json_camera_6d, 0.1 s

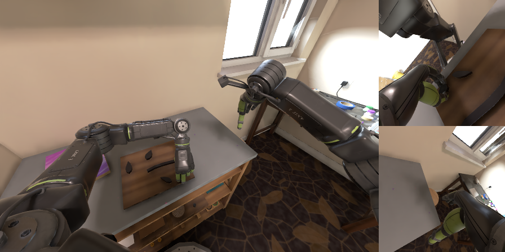R 208 -34 516, 0 77 64, 33 -60 73, 96, tips 15 -12 123, 21 106 124, 4 106 125, -13 107 122, -28 104 102. L -38 217 558, 0 77 64, -11 -64 76, 18, tips 15 -30 124, 24 -63 125, 6 -64 125, -10 -40 59, -21 -40 54. Base. Camera 549, 0 -77 -64
{"right": {"position": [0.208, -0.034, 0.516], "rotation": [-0.945, -0.208, 0.253, 0.328, -0.601, 0.729], "gripper": 0.096, "thumb": [0.015, -0.012, 0.123], "index": [0.021, 0.106, 0.124], "middle": [0.004, 0.106, 0.125], "ring": [-0.013, 0.107, 0.122], "little": [-0.028, 0.104, 0.102]}, "left": {"position": [-0.038, 0.217, 0.558], "rotation": [-0.994, 0.069, -0.087, -0.111, -0.636, 0.764], "gripper": 0.018, "thumb": [0.015, -0.030, 0.124], "index": [0.024, -0.063, 0.125], "middle": [0.006, -0.064, 0.125], "ring": [-0.010, -0.040, 0.059], "little": [-0.021, -0.040, 0.054]}, "base": [0.000, 0.000, 0.000]}

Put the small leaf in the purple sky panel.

{"right": {"position": [0.208, -0.034, 0.516], "rotation": [-0.945, -0.208, 0.253, 0.328, -0.602, 0.728], "gripper": 0.096, "thumb": [0.015, -0.012, 0.123], "index": [0.021, 0.106, 0.124], "middle": [0.004, 0.106, 0.125], "ring": [-0.013, 0.107, 0.122], "little": [-0.028, 0.104, 0.102]}, "left": {"position": [-0.038, 0.209, 0.551], "rotation": [-0.993, 0.071, -0.090, -0.115, -0.635, 0.764], "gripper": 0.004, "thumb": [0.016, -0.042, 0.121], "index": [0.023, -0.057, 0.123], "middle": [0.006, -0.057, 0.123], "ring": [-0.010, -0.041, 0.057], "little": [-0.021, -0.040, 0.053]}, "base": [0.000, 0.000, 0.000]}
